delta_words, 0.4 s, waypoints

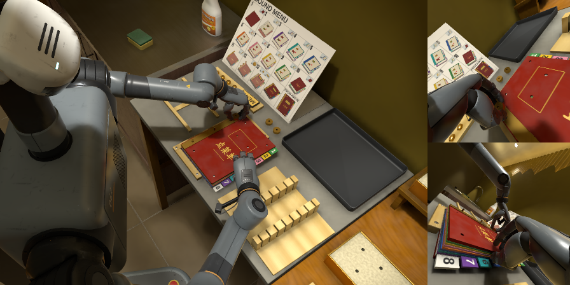R 73 1000 672, -1 77 64, -2 -64 77, 12, tips 17 32 124, 25 61 125, 6 61 124, -14 61 121. L 71 990 879, -1 100 1, -97 -1 -25, 15, tips 18 -31 123, 25 -62 123, 6 -63 124, -14 -42 56. Base. Camera 1042, -1 79 61, 100 1 0

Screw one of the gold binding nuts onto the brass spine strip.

R down 1 away 1 tipaway 0 close 2t501501500i500501500m500499500r500499500 L down 1 away 2 cw 23 close 15t504465484i499515494m500519492r500500500
